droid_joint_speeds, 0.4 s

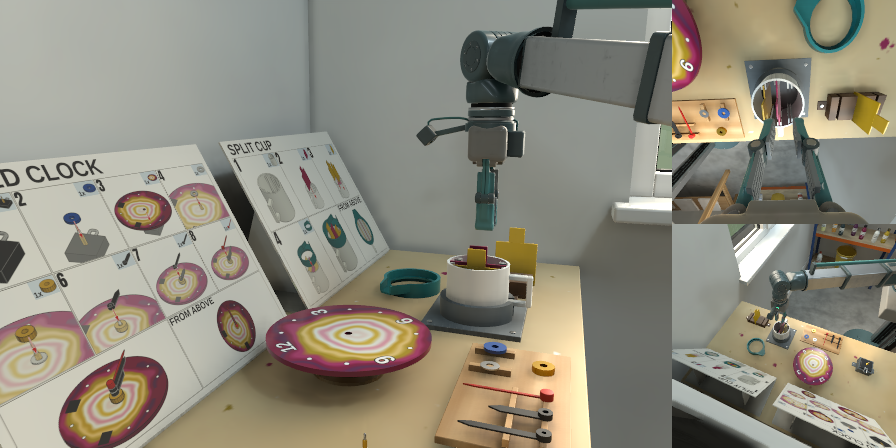R joints -42 99 199 168 0 -99 -48, 657 545 154, 0 0 -100, 100 0 0, 23. Torso joints 616. Camera -163 440 312, 90 38 -20, 39 -92 -1

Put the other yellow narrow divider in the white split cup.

[0.21, -0.04, 0.066, 0.068, 0.00, 0.04, -0.21, 0.75, 0.000]
